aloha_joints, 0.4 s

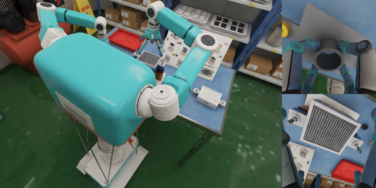R joints 96 25 -65 88 97 -98 6, 417 4 267, 0 0 -100, 22 98 0, 126, tips 0 -85 116, 84 0 116, 0 85 116, -84 0 116. L joints 53 78 -63 120 -99 78 46, 377 347 88, 0 0 -100, 99 -14 0, 43, tips 0 27 122, 28 0 122, 0 -29 122, -28 0 122. Torso joints 458. Base. Camera -266 -366 836, 53 31 -79, 57 -82 6
[0.924, 1.361, -1.105, 2.091, -1.729, 1.367, 0.796, 0.34, 0.000, 0.027, 0.122, 0.028, 0.000, 0.122, 0.000, -0.029, 0.122, -0.028, 0.000, 0.122, 1.675, 0.430, -1.141, 1.535, 1.684, -1.714, 0.105, 1.00, 0.000, -0.085, 0.116, 0.084, 0.000, 0.116, 0.000, 0.085, 0.116, -0.084, 0.000, 0.116, 0.458, 0.000, 0.000, 0.000]

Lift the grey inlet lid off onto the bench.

[0.840, 1.324, -1.146, 2.028, -1.824, 1.283, 0.763, 0.22, 0.000, 0.013, 0.116, 0.006, 0.000, 0.112, 0.000, -0.006, 0.112, -0.006, 0.000, 0.112, 1.675, 0.430, -1.141, 1.536, 1.684, -1.713, 0.106, 1.00, 0.000, -0.085, 0.116, 0.085, 0.000, 0.116, 0.000, 0.085, 0.116, -0.084, 0.000, 0.116, 0.458, 0.000, 0.000, 0.001]
